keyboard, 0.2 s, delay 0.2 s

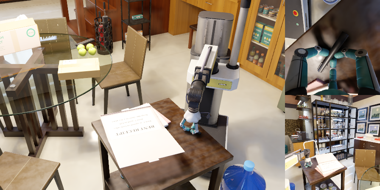R 286 1057 1221, 0 100 -1, -59 -1 -81, 14, tips 0 -19 132, 10 8 130, -10 8 130. Camera 1058, 0 55 83, 100 -1 0

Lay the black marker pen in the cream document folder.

> r21 x14
